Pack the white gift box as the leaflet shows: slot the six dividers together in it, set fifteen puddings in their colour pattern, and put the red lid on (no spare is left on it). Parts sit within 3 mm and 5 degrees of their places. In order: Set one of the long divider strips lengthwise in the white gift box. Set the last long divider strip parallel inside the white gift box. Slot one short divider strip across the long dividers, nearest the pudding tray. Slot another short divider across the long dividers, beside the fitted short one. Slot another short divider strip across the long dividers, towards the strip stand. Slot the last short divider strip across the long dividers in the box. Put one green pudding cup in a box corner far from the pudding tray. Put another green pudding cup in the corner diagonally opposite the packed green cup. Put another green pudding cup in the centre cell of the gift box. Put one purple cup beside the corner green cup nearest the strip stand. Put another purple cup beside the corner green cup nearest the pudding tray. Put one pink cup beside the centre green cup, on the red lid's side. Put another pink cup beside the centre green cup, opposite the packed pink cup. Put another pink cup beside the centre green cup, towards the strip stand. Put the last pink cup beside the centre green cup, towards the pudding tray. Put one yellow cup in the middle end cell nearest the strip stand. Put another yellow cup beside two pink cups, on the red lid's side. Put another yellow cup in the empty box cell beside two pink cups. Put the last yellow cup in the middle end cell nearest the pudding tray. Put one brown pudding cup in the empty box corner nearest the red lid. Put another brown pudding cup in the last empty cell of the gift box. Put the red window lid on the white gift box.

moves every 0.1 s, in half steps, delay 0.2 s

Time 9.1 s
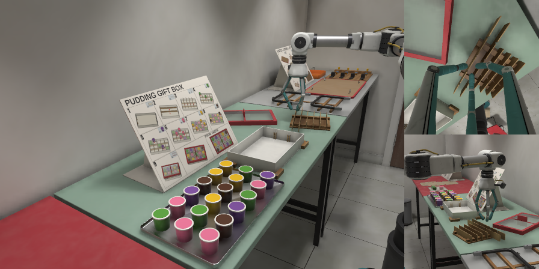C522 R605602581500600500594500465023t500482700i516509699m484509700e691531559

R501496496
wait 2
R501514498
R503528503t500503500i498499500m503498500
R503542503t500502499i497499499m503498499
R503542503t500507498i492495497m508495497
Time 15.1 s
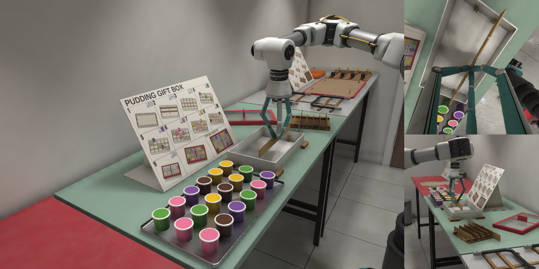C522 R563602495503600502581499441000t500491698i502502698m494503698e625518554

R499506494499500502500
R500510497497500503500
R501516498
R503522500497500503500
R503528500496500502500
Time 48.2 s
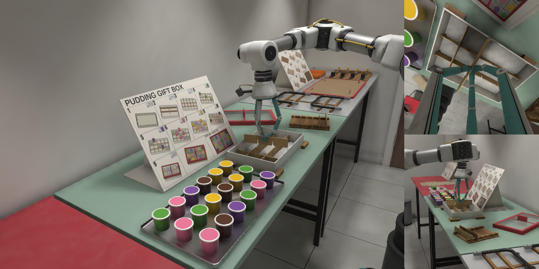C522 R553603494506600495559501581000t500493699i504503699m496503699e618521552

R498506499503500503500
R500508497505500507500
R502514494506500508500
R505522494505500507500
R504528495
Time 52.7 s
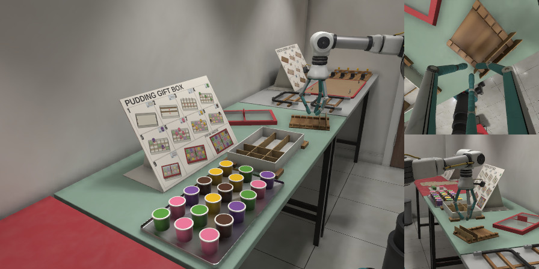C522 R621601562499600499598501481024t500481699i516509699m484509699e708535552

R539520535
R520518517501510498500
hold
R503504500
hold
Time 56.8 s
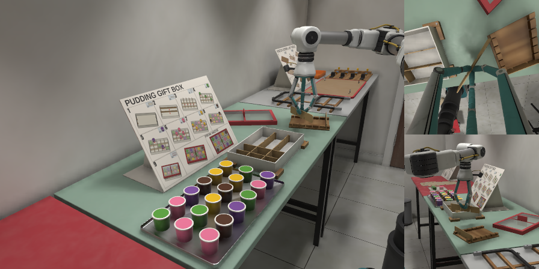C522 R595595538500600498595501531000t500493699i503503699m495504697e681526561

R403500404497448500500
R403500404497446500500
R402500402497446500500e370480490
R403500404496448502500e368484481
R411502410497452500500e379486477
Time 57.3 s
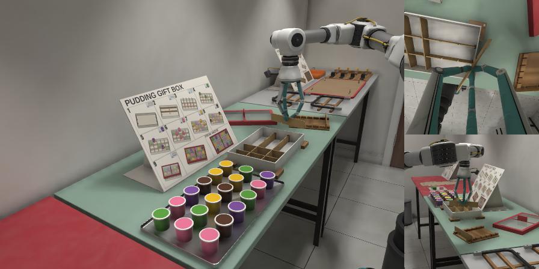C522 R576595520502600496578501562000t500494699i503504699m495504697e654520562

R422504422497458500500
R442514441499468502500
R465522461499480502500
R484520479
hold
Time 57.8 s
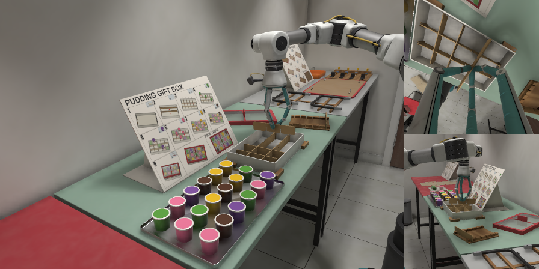C522 R562597506503600496559502580000t500494699i503504699m495504697e634519558

hold
hold
R500498497
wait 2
R501504496502496501500
R502510494503494503500
R504514493
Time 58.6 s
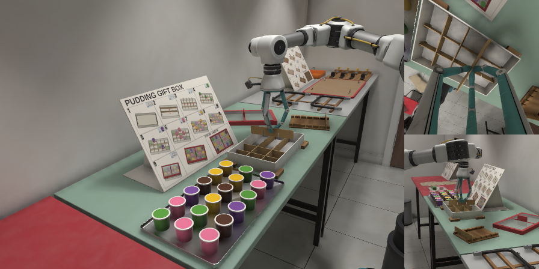C522 R561599505503600495558502582000t500494699i503504699m495504697e633520557

R502514494
R501512496
R498512499
R497510500
R496508502
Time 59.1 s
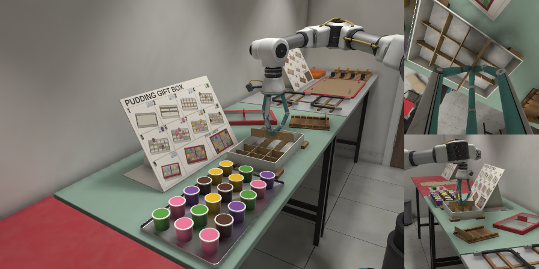C522 R561602505502600496556502583000t500494699i503504699m495504697e632520558

R498508499503500503500
R500508497505500507500i485488492
R502514494506500508500
R505522494
R504530495
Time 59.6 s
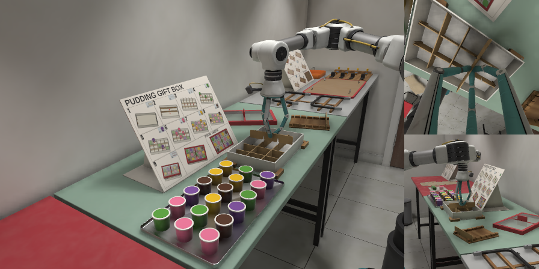C522 R560604505500600498556502583000t500494699i503504699m494504698e632521558

R503534497
R503532497
R503528497
R503526497
R500522497
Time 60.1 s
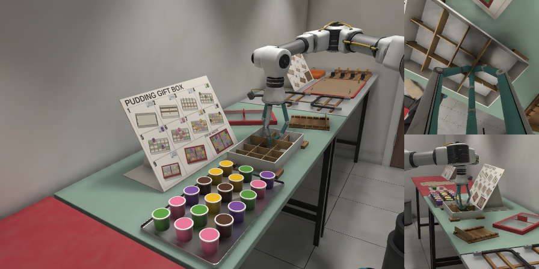C522 R561610505498600499556502583000t500494699i503504699m495504697e632524558

hold
hold
hold
R501500498502500501500
hold
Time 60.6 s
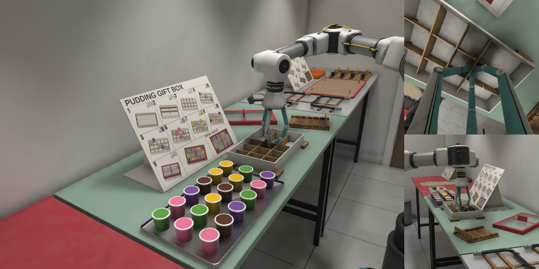C522 R561613505498600499556502583000t500494699i503504699m495504697e632526558

hold
R500498497t500510496i489490494m510494496
R500498497500500500500t500503499i496497499m503498499
Rt500499500i501500500m499500500
Rt500499500i501501500m499501500
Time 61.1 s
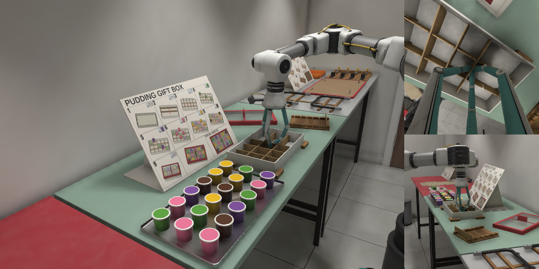C522 R561613505498600500556501583000t500493699i503504699m494504698e632526558

R501496498t500499500i502501500m499501500
R501494498t500498500i502501500m498501500
R501480498t500494500i507503500m495502500e507488501
R501466496t500492500i509504500m493503501
R501450496i508503500
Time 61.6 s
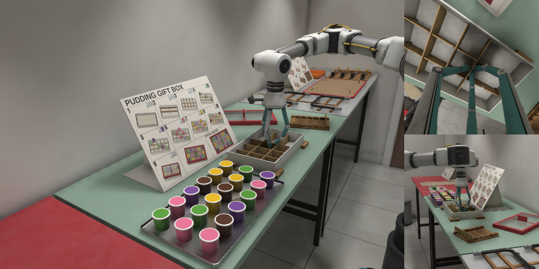C522 R561613505498600500556502583006t500490699i506506699m492506698e632526558

R504440498500502500500i504501500
R521438515500510500500t500498500i503500500m498501500
R543440533500522500500m498501500
R567456554500534500500
R587476570501542498500e620500525
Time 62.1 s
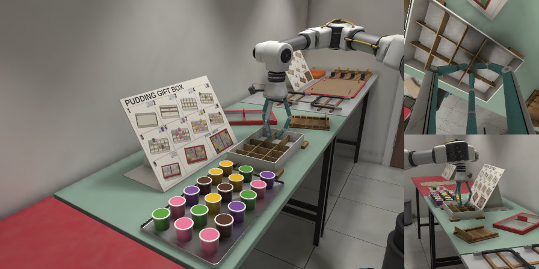C522 R563603507497600500559502580023t500482699i516509699m485509699e637521559

R598490579500548497500e631510521
R603498583500550497500e641516516
R603498583500552497500
R603500583501552498500
R603500583501552498500
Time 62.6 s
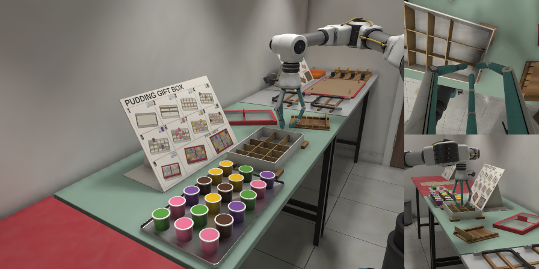C522 R581600522498600500581502559024t500481699i516509699m484509699e661522563

R604500584501552498500
R604500584501552498500
R605500583500552497500
R604502584500552497500
R604502584500552497500
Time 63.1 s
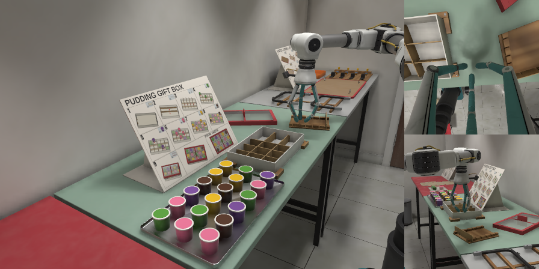C522 R601600539498600500596502527024t500481699i516509699m484509699e688529560

R604502584501552498500
R603500583501550498500
R604500584501550498500
R601500582500550497500e585536446
R593502575500546497500e571534452
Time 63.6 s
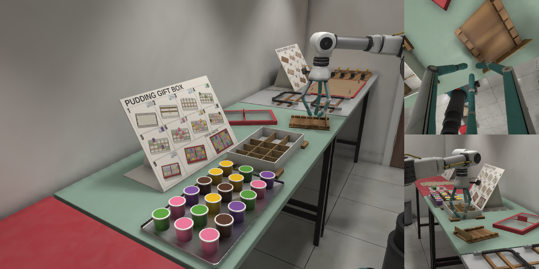C522 R619601554499600500600501496024t500481699i516509699m484509699e706535553

R581504565501540498500
R560514547501530498500
R539522528501520498500
R520520514
hold
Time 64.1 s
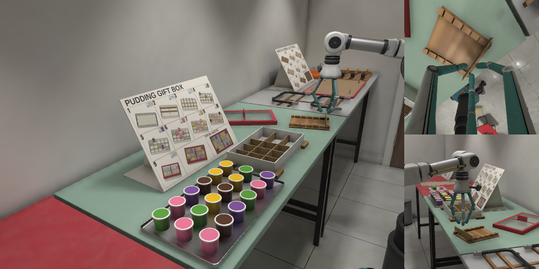C522 R636603568500600500595500468024t500481699i516509699m484509699e721542544

hold
hold
hold
R501508498t500504500i496498500m503498500
R501518498
R501526498t500504500i496498500
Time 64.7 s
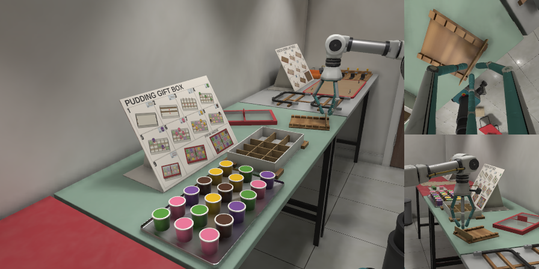C522 R637605569500600500594500466024t500482699i516509699m484509699e721542543

R501530498t500501500
R501528498t500505498i493496497m506496498
R501526498t500499500i499500500m500500501
R501518498t500504499i494497498m505497498
Rt500498502i503502502m498501502
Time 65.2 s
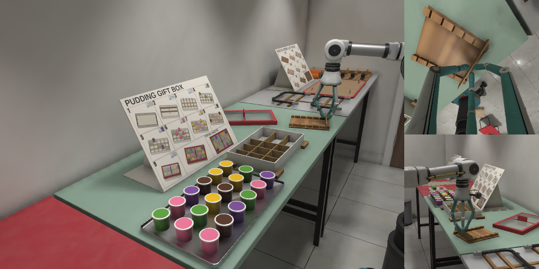C522 R637611570500600500594500466009t500488698i508505698m490506698e722542543

Rt500502500i497498499m504498499
Rt500499501i502501502m499501502
Rt500504501i498498501m503498501
Rt500503501i498499501m502499501
Rt500505500i496498500m504497500
Rt500502500i495497500m505497500
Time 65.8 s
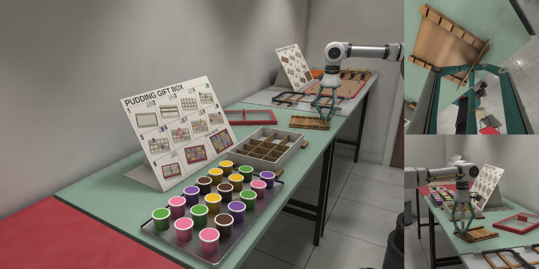C522 R637612570500600500594500466007t500490700i508505700m491505700e722542543

Rm501499500
Rt500507497i495496497m506496497
Rt500513495i489493494m512493494
R500494497t500516493i485490491m517490491
R500474497t500514494i485489492
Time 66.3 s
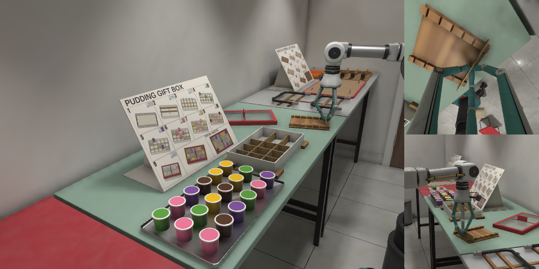C522 R637612570500600500594500466002t500491700i505504700m494504700e722542543

R498450496t500514495i485489492m516489492
R494416492500498500500
R483394483499492502500
R459404465499478502500
R436432446499464502500
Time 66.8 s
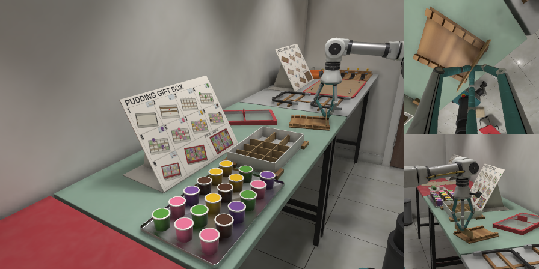C522 R637607570500600500594500466000t500493699i504503699m495503699e722541543

R416464432498454499500
R408484426498450499500
R405494423497448500500
R405498423497446503500
R406500422497446503500
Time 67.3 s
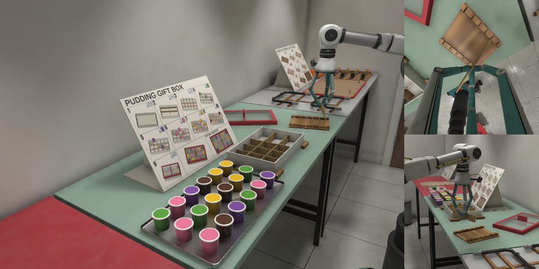C522 R623594559500600499600500491000t500493699i504503699m495503699e709535552

R405500420497446503500e410468539
R405500420497446500500e398464535
R404498422497448500500e393462531
R405498423497448500500e394464526
R405500423496448502500
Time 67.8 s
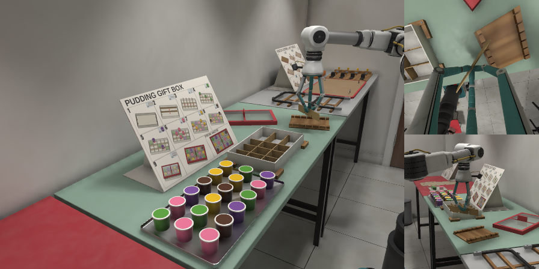C522 R605595544500600498596501527000t500493699i504503699m495503699e690528559

R405500423496446502500
R404500422497446500500i486488493m515489493
R405500420497446500500
R406500422497448500500e379480498
R414502428497452500500
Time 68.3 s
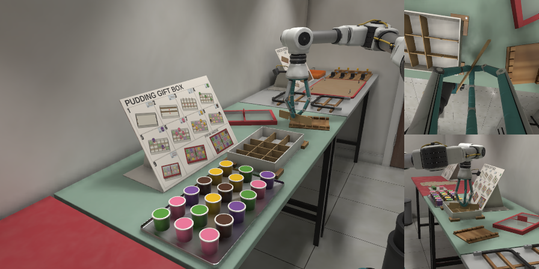C522 R586595530501600496581501559000t500493699i504503699m495503699e666523563

R425504437499458502500
R443514453499468502500
R464522468499480502500
R481520482
hold
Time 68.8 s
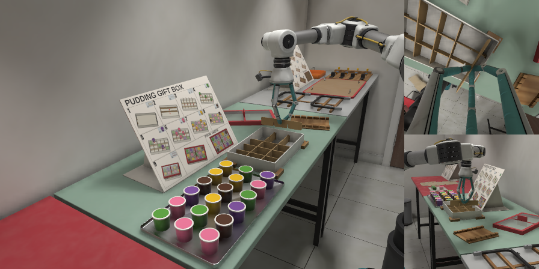C522 R572596519503600495562502579000t500493699i504503699m495503699e649520561

hold
hold
hold
R501504498500498500500
R501510498
R501514498499498502500m514488493
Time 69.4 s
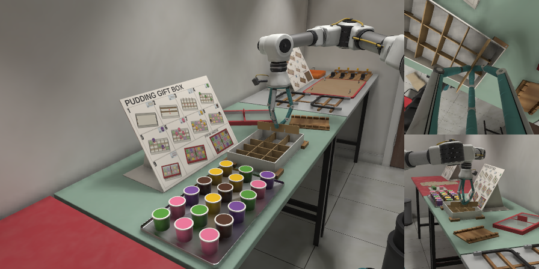C522 R569599517503600495558503581000t500493699i504503699m495503699e646521561

R501514498
R501514498
R498512499
R497510500
R494508501
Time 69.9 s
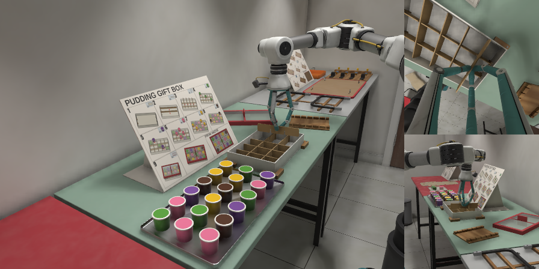C522 R569601517502600494557503582000t500493699i504503699m495503699e646523561

R498506499503500503500
R500508497506500505500
R504514495506500508500
R505522494
R504528495i487487493
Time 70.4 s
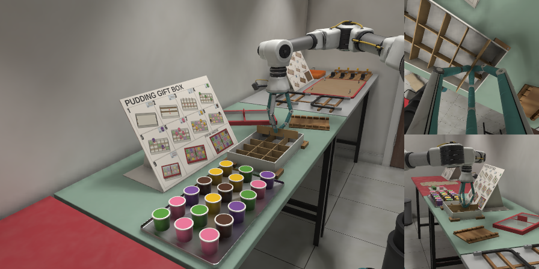C522 R569604517501600495557503582000t500493699i504503699m495503699e646523561

R504532495
R503532497502500501500e500508500
R503530497
R500526497
R501522496
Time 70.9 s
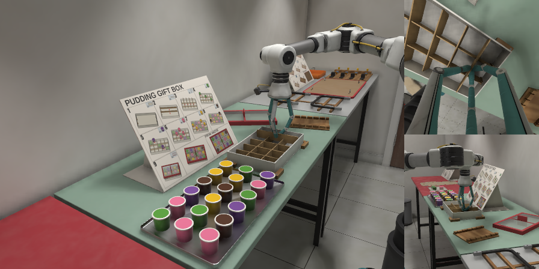C522 R569609517499600497557503582000t500492699i504503699m495503699e647525562

R500514497
hold
hold
Rt500511496i490490495m511491495
R501498498t500504499i496497499m504497499
